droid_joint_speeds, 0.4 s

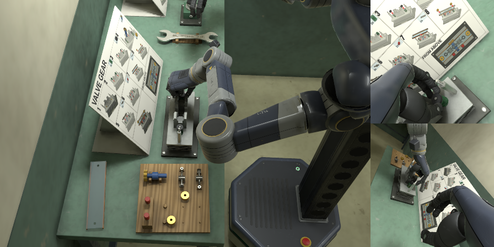R joints 77 55 -54 86 101 -98 -64, 431 -331 223, 12 27 -96, 37 88 29, 32, tips 15 24 124, 24 70 125, 6 70 125, -10 40 66, -21 39 59. L joints 9 76 -101 92 38 -72 83, 478 -60 102, -1 0 -100, -98 21 0, 15, tips 15 -30 124, 25 -60 125, 6 -59 125, -10 -40 59, -21 -40 53. Torso joints 667. Base. Camera 417 814 1217, 3 -56 -83, -100 -5 0

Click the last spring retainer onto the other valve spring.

[0.00, 0.00, 0.00, 0.00, 0.00, 0.00, 0.00, 0.67, 0.000, 0.000, 0.000, 0.000, 0.000, 0.000, 0.000, 0.000, 0.000, 0.000, 0.000, 0.000, 0.000, 0.000, 0.000, 0.00, 0.00, 0.00, 0.00, 0.00, 0.00, 0.00, 0.78, 0.000, 0.007, 0.001, 0.000, -0.010, 0.000, 0.000, -0.009, 0.001, 0.000, 0.000, 0.000, 0.000, 0.000, 0.000, 0.000, 0.000, 0.000, 0.000]
